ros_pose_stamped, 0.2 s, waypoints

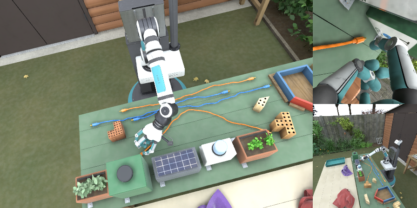R 686 -130 56, 41 -65 -64, -22 -75 62, 41, tips 0 30 96, 27 -9 146, 16 22 108, -17 23 147, 16 4 113. Base. Camera 986 -9 1028, -48 -1 -88, 16 98 -10
pose: {position: {x: 0.6861, y: -0.1298, z: 0.0557}, orientation: {x: 0.906, y: -0.031, z: 0.236, w: 0.350}}
gripper: {position: 0.0411}
thumb: {thumb_x: 0.0000, thumb_y: 0.0299, thumb_z: 0.0959}
index: {index_x: 0.0270, index_y: -0.0089, index_z: 0.1464}
middle: {middle_x: 0.0160, middle_y: 0.0218, middle_z: 0.1085}
ring: {ring_x: -0.0169, ring_y: 0.0233, ring_z: 0.1468}
little: {little_x: 0.0159, little_y: 0.0044, little_z: 0.1132}
base: {forward: 0.0000, left: 0.0000, turn_left: 0.000}

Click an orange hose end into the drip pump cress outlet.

pose: {position: {x: 0.6877, y: -0.1291, z: 0.0480}, orientation: {x: 0.906, y: -0.027, z: 0.237, w: 0.349}}
gripper: {position: 0.0399}
thumb: {thumb_x: 0.0000, thumb_y: 0.0276, thumb_z: 0.1005}
index: {index_x: 0.0263, index_y: -0.0083, index_z: 0.1468}
middle: {middle_x: 0.0164, middle_y: 0.0224, middle_z: 0.1087}
ring: {ring_x: -0.0170, ring_y: 0.0233, ring_z: 0.1468}
little: {little_x: 0.0186, little_y: 0.0060, little_z: 0.1070}
